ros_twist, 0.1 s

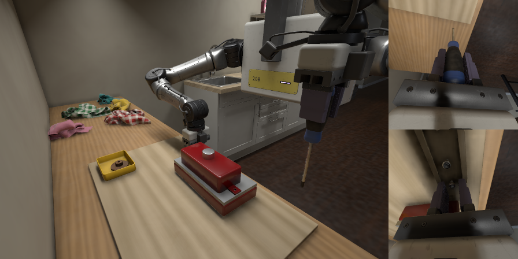R 355 -120 32, 0 0 -100, -100 3 0, 22. L 407 303 317, 0 0 -100, -100 3 0, 29. Base. Camera 761 436 427, -53 -75 -40, -80 59 -3

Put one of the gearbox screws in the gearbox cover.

right_twist: {linear: {x: 0.000, y: 0.000, z: 0.000}, angular: {x: 0.00, y: 0.00, z: 0.00}}
right_gripper: {position: 0.000}
left_twist: {linear: {x: 0.000, y: 0.000, z: 0.000}, angular: {x: 0.00, y: 0.00, z: 0.00}}
left_gripper: {position: 0.000}
cmd_vel: {linear: {x: 0.000, y: 0.000}, angular: {z: 0.00}}
